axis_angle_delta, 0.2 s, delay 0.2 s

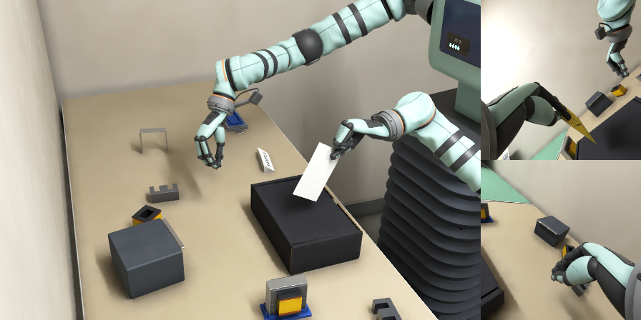R 645 -133 914, -6 33 -94, 98 19 0, 0, tips 13 36 105, 18 44 105, 4 41 105. L 468 51 985, 71 0 -71, -71 -1 -71, 0, tips 6 -46 100, 16 -31 100, 5 -39 53. Base. Camera 1031 815 1542, -36 -77 -52, -90 43 -1

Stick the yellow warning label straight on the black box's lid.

right position: 0.0 0.0 0.0; thumb: 0.0 0.4 -0.1; index: 0.0 -0.3 -0.1; middle: 0.0 -0.1 -0.1
left position: 0.0 0.0 0.0; rotation: 0.90 0.03 0.43 0.1; thumb: 0.7 -0.5 -0.2; index: 0.0 0.2 -0.1; middle: 0.0 0.0 0.0
base: -2.1 -9.8 12.1
